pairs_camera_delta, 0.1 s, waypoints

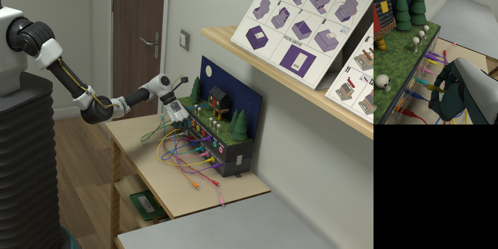R 4 19 1979, 27 75 61, 46 45 -76, 0, tips 17 35 106, 19 55 108, 7 45 63, -10 43 56, -22 42 51. Base. Camera 1067, 8 -88 -47

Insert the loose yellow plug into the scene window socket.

position x=+10 y=+12 z=+14 rotation rx=+0.0 ry=-0.1 rz=-0.5 grip=+1 thumb thumb_x=+2 thumb_y=+12 thumb_z=-6 index index_x=+3 index_y=-11 index_z=-6 middle middle_x=+0 middle_y=+0 middle_z=+0 ring ring_x=+0 ring_y=+0 ring_z=+0 little little_x=+0 little_y=+0 little_z=+0 | base forward=+0 left=+0 turn_left=+0.0
